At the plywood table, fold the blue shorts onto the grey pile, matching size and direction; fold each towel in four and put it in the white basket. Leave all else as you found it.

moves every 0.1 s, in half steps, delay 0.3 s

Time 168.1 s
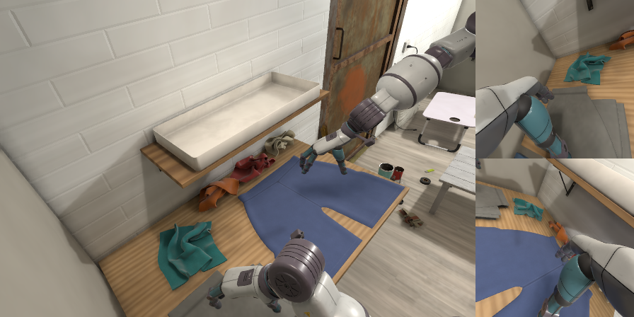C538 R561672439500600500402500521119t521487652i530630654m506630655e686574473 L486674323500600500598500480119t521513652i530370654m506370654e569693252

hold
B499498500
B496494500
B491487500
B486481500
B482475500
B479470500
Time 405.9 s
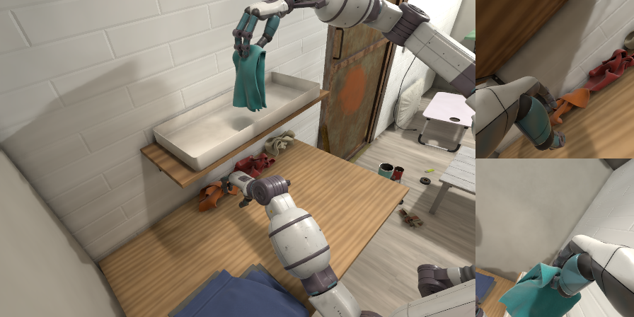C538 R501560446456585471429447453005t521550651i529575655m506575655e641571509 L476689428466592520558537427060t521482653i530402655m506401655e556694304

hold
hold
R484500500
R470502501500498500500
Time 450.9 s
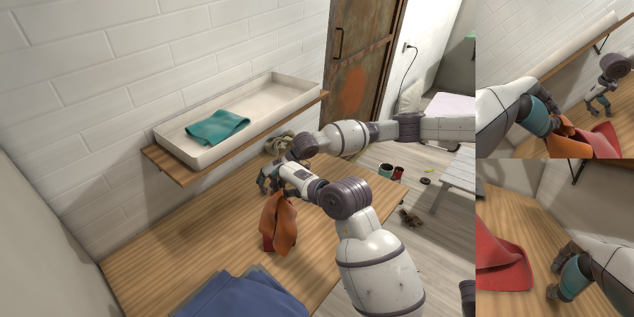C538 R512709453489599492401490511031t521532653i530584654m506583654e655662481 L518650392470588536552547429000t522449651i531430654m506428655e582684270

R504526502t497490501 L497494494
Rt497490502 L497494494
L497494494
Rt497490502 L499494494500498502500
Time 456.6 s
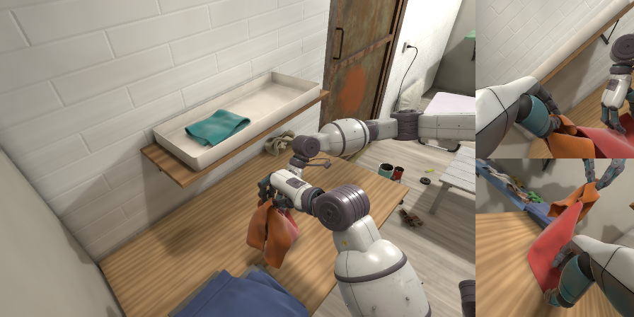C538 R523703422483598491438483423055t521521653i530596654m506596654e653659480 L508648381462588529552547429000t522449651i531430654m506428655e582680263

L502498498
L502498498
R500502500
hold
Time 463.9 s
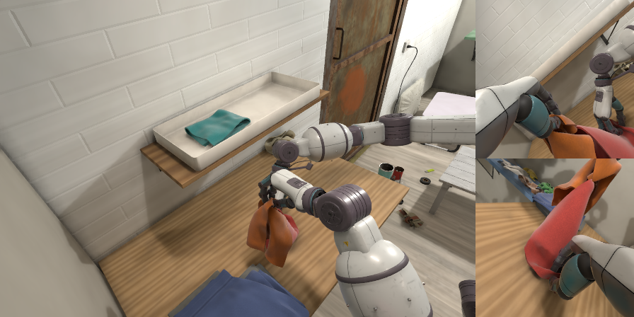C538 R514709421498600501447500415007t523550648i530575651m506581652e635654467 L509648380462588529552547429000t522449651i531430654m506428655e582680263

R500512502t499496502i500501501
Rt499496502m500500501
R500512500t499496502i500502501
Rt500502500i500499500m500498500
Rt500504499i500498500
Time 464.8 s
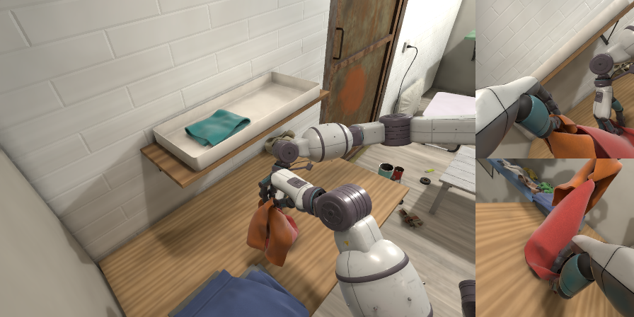C538 R514709421498600501447500415007t522548651i530573652m506577653e635654467 L509647380462588529552547429000t522449651i531430654m506428655e582680263

Rt502523490i500486495m500493498
R500512500t502523490i499485495
Rt502524490m501493498
R498514498m501493498
Rt503525489i500484494m500492497
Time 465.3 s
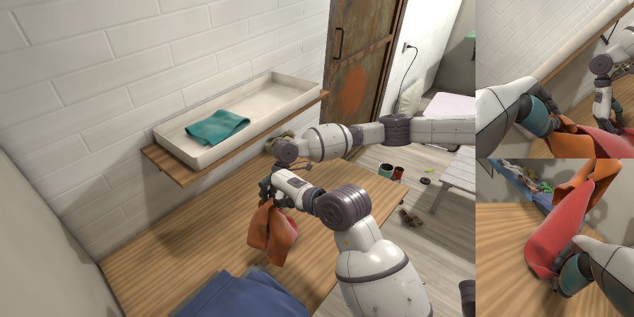C538 R514709421498600501447500415002t523550650i530571652m506573652e634654467 L509647380462588529552547429000t522449651i531430654m506428655e582680263

R498512498m500492497
Rt503526489
hold
Rm501492497
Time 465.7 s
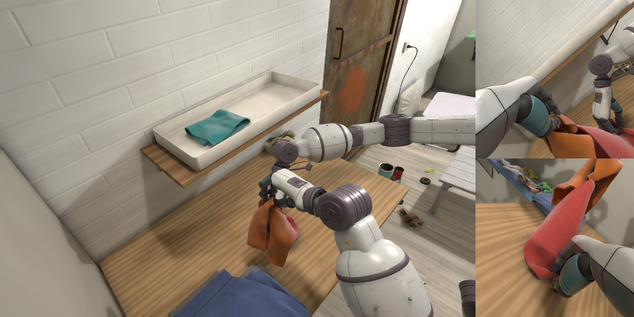C538 R514709420498600501447500415001t523549651i530570653m506572653e634654466 L509647380462587529552547429000t522449651i531430654m506428655e582680263

Ri499483494
hold
Ri499483493
Rt503528488m500491496
Ri500483493
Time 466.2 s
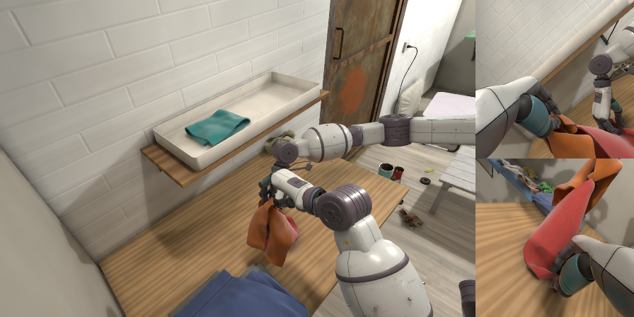C538 R514709420498600501447500415001t523549651i530570653m506572653e634654466 L509647380462588529552547429000t522449651i531430654m506428655e582680263

hold
Rt503528488
hold
R502512500
R513508509500502502500 L498514504
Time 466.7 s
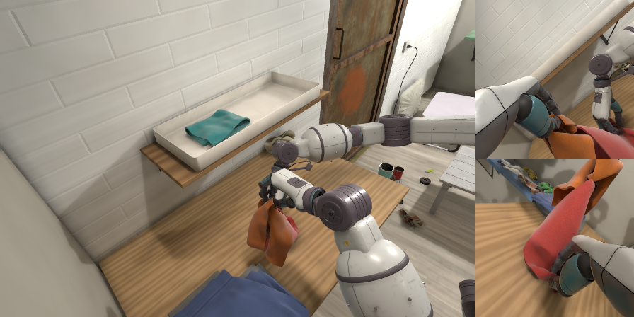C538 R514709420498600501447500415001t523549651i530569653m506571653e634654466 L509647380462588529552547429000t522449651i531430654m506428655e582680263

R526502519498506502500 L497528508
R537496528496510502500 L499536512498500498500
R539490530496510504500i499482492 L501534514
R537486530498510504500 L501532512500502498500
R536482526498508504500 L499534510500502498500
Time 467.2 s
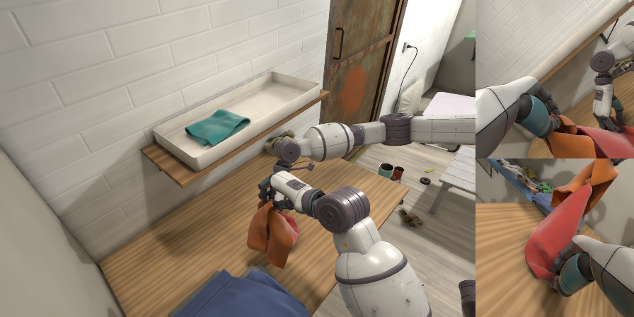C538 R516709422497600501446499416001t523549651i530570653m506571653e637655469 L508650381462588529553547429000t522449651i531430654m506428655e582682263

R536484524496508504500 L499534508
R538486526496510504500e550498537 L499536510498500498500
R537488528496510504500e550494537 L499534512498500498500
R535484528496510504500m500490496 L499532512498500498500
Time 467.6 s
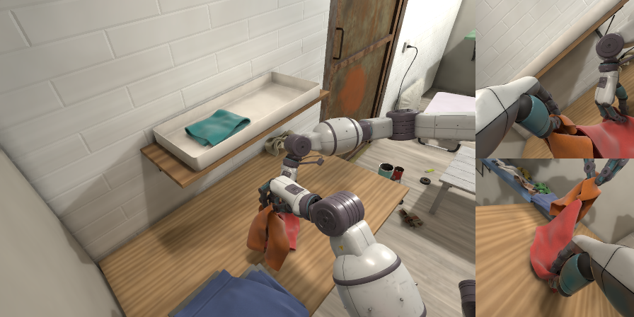C538 R524706428494600499439495421001t523549651i530570653m506572653e650656480 L509658383464588529553545428000t522449651i531430654m506428655e585685264

R537490528496510502500 L501534512498502498500
R539490530496510502500t503528488 L501536512498502496500
R541494530498512502500 L501538514
R541496530498512502500i499481492 L501536514498500498500
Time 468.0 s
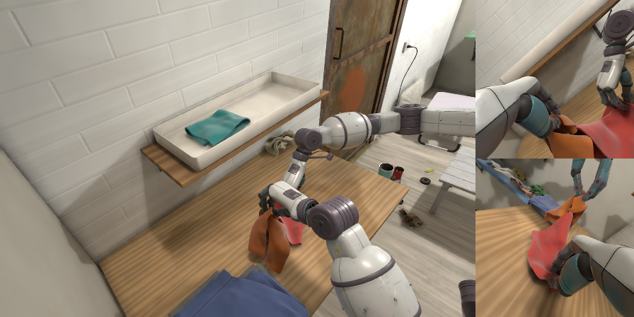C538 R531703433492600497435492425001t522549651i530570653m506571653e658655486 L509664385465589528553544428000t522449651i531430654m506428655e586687265

R541494530498512502500 L501534514498500498500
R541494530498512500500 L499534514498500498500
R541494528498512500500e552486525 L499536514498500496500
R541494528498512502500 L499536514t503473488
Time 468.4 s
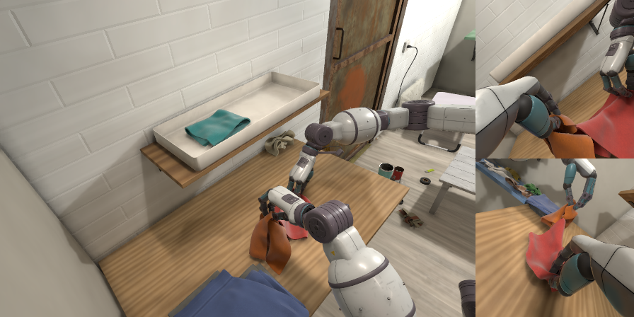C538 R539702439490599496429490431001t522550652i529570654m505571654e669655492 L509672388467590528554542427000t522449651i531430654m506428655e587690266

R541494530498512502500 L501536514498500498500
R541496530498512502500 L501536514498502498500
R541496530498512502500 L500536516498502498500
R539496528498510502500 L501534514498500496500
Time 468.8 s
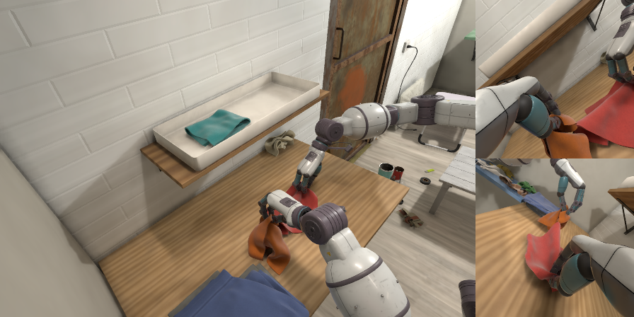C538 R548700445488599496423488437001t521550652i528571654m505571654e680653497 L508679391470591527555540426000t522450651i531430654m506428655e589692268

R524496519 L499522508
R509498509500502500500 L500508502
hold
hold
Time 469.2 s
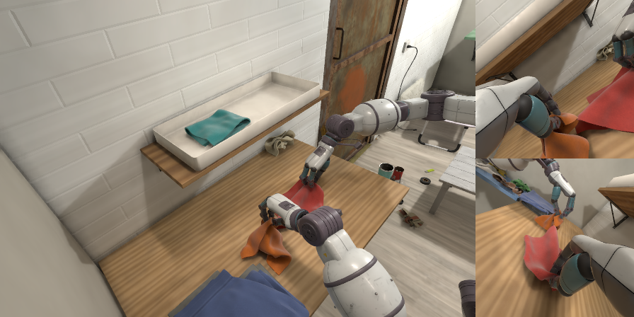C538 R556699452486599495418486444001t521550652i528571654m505571654e692651501 L509687394472592526555538425000t522449651i531430654m506428655e590694271

hold
hold
hold
hold
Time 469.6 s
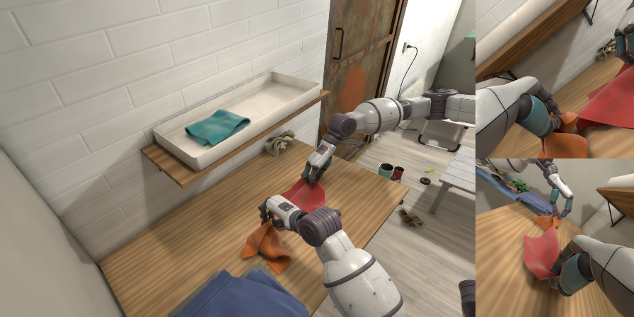C538 R557699453486599496418486445001t521550652i528571654m505571654e693651501 L509688394472593526555537425000t522449651i531430654m506428655e590694271

hold
R504500504500502500500
R507500507
R509500509
R509500509
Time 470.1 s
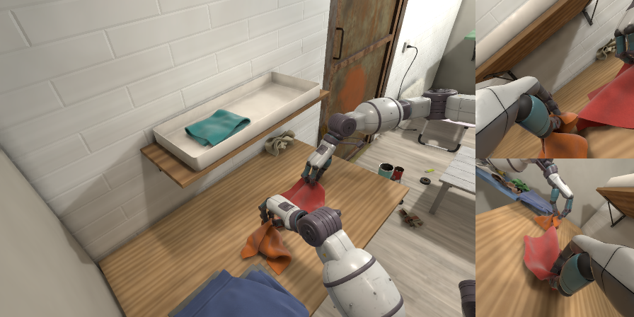C538 R557699453486599496418486445001t521550652i528571654m505571654e693651501 L509688394472593526555537425000t522449651i531430654m506428655e590694271

R507500511500502500500
R507500509
R507500509
R509500509500502500500
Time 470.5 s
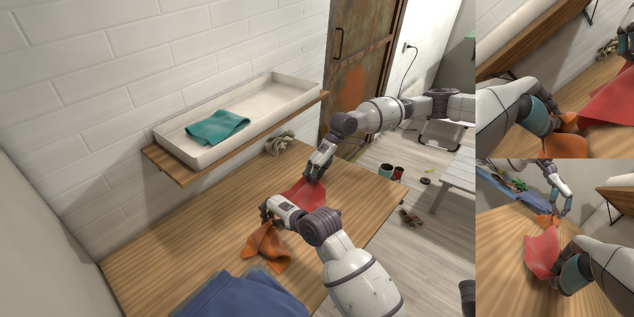C538 R559699455486599496417486446001t521550652i528571654m505571654e695650502 L509688394472592526555537425000t522449651i531430654m506428655e590694271

R509500511
R509500511
R507500509
R507500509498502500500
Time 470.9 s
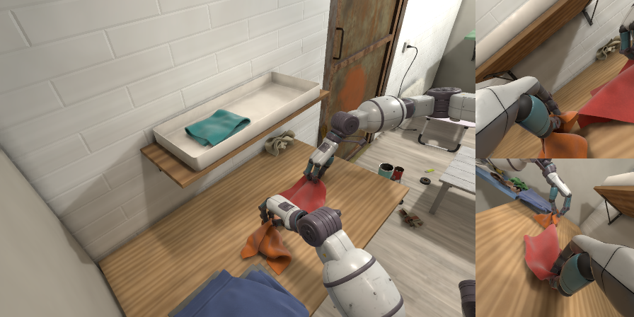C538 R561699457486599496416486447001t521550652i528571654m505571654e697650503 L509688394472592526555537425000t522449651i531430654m506428655e590694271

R507500509
R509502509500502500500e512488505
R509502509e510488505
R507500511e510494503
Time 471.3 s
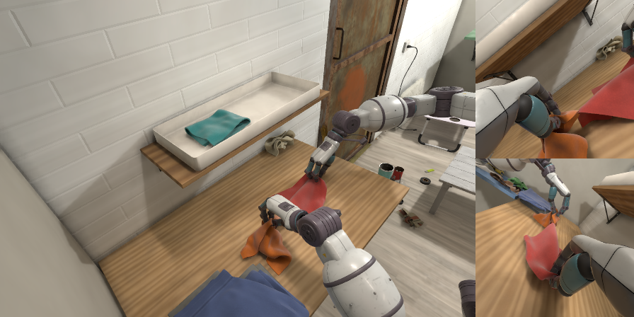C538 R562699458486599495416486448001t521550652i528571654m505571654e699649503 L509688394472592526555537425000t522449651i531430654m506428655e590694271

R507500511500502500500
R507500511
R509500509
R509500509500502500500
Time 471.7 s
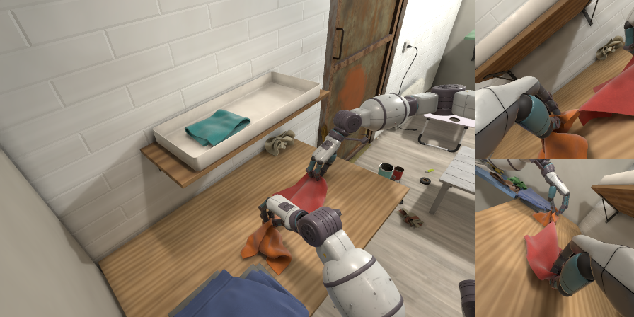C538 R564699460486599496416486448001t521550652i528571654m505571654e701648504 L509688394472592526555537425000t522449651i531430654m506428655e590694271

R509500509
R509500509500502498500
R509500509
R507502509500502500500
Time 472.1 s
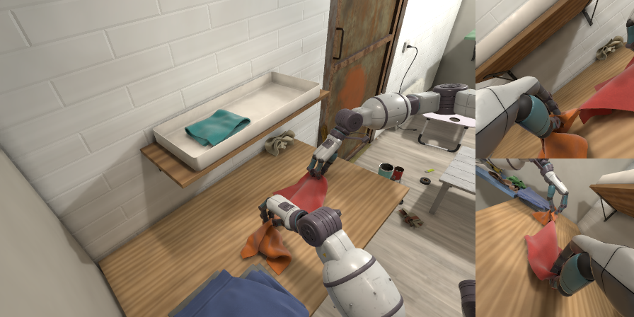C538 R565699462486599496415486449001t521550652i528571654m505571654e704647504 L509688395472592526555537425000t522449651i531430654m506428655e590694271

R507502511
R509500511
R509500511500502500500
R509500509
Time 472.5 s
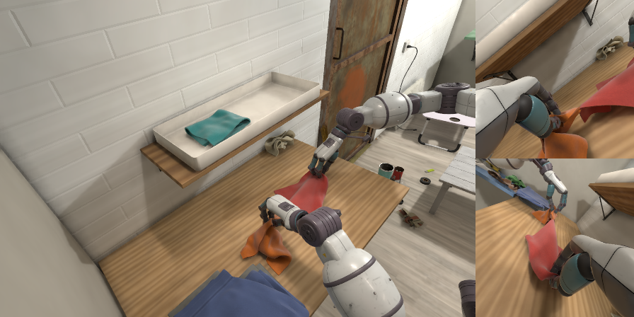C538 R567699464486599496414486450001t521550652i528571654m505571654e705647505 L509688395472593526555537425000t522449651i531430654m506428655e590694271

R509500509
R509500511
R509500513500502498500
R509500513
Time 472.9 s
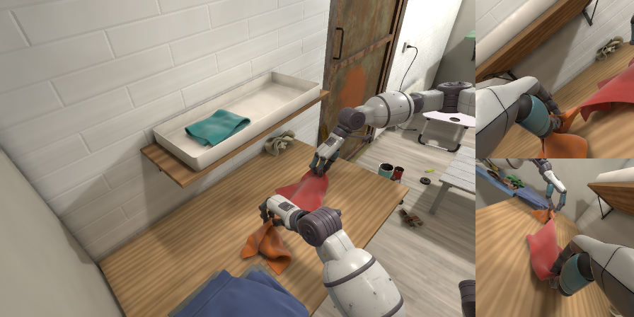C538 R569699466486599496414486451001t521550652i528571654m505571654e708646505 L509688395472593526555537425000t522449651i531430654m506428655e590694271

hold
hold
hold
R502500504500502500500 L496498496
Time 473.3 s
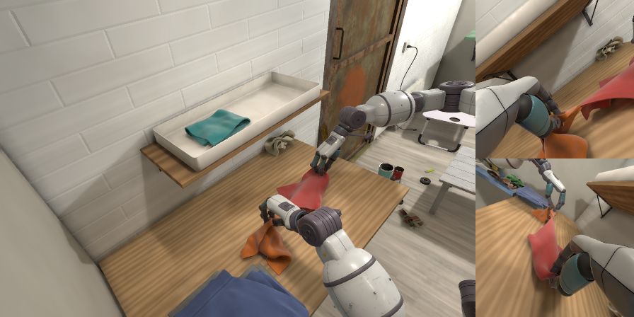C538 R570699468486599496414486451001t521550652i528571654m505572654e709646505 L509688395472593526555537425000t522449651i531430654m506428655e590694271

R503500506 L495498493
R507500507502502500500 L493498491
R507502507502502500500 L491498491
R507502509500504500500t505528487 L491498491
R507502511 L491498489t503473488
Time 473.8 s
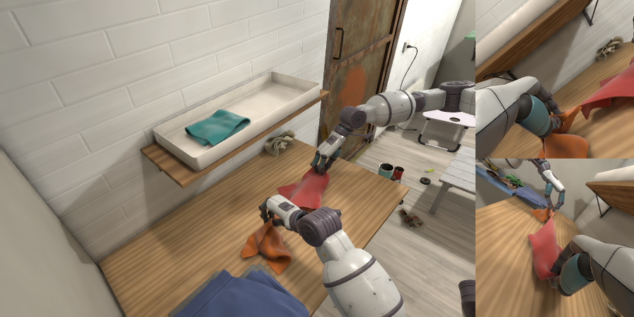C538 R570699468486599496413486452001t521550652i528571654m505572654e710645505 L509688394473593526555537425000t522449651i531430654m506428655e590694271

R507502511 L489498489m500512494
R507502511502502498500 L489496489
R507502513502504498500m501489495 L489496489
R509502513 L489498487
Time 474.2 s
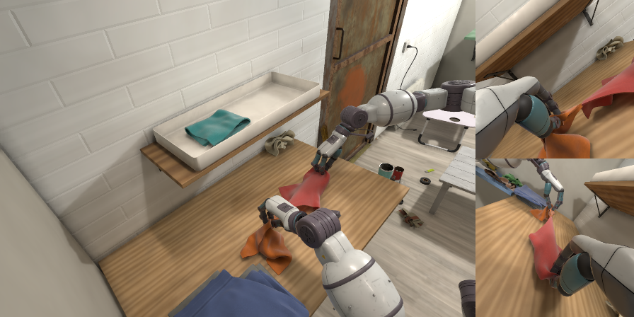C538 R571699469486599496413485453001t521550652i528571654m505572654e711645506 L508688394473593526555537425000t522449651i531430654m506428655e590694270

R509502513 L489498487
R509504513502504498500 L487496487
R509504513 L488496485
R511504513502504498500 L486496484
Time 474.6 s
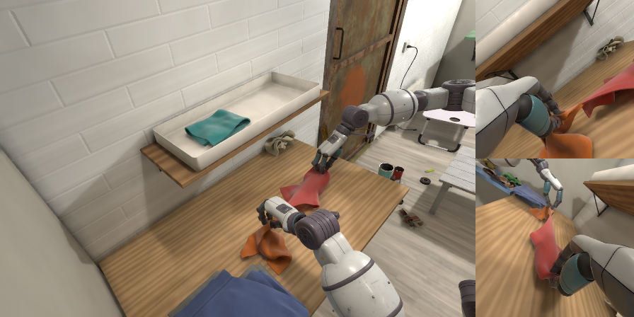C538 R572699470486599496412485454001t521550651i528571654m506573654e712645506 L507688393473593526555537425000t522449651i531430654m505429655e590694269

R511504513 L486496484
R510504515502504498500 L486496484t503473488
R510504515t504526488i501478491 L486496484
R512504515 L484496482
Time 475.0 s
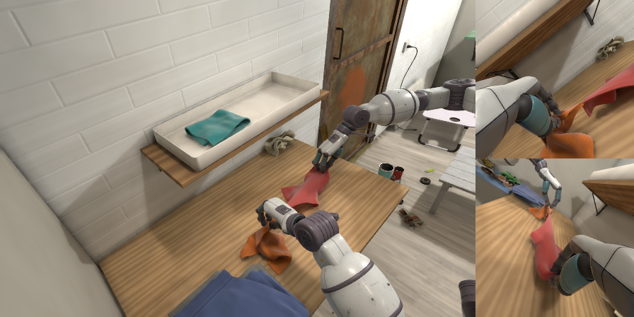C538 R573699471485599496412485456001t521552651i528572654m506574655e714644506 L506688392473593527555537425000t523449651i531430654m505429655e590693269

R512504517502504498500 L484496482i497522491m501511495
R498500500500502498500m501486494 L502500502
Lm501511495
R500504502502500498500 Lt504473488
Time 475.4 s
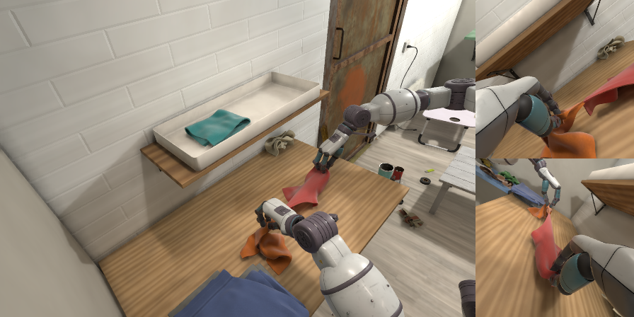C538 R574699472485599496411485457000t522554651i529574655m506574655e715644506 L506687391473593527555537425000t523448651i532429654m505430654e590693268

Li501523490m502511495
L493496493500500500500
Li500524490
Lt503472487
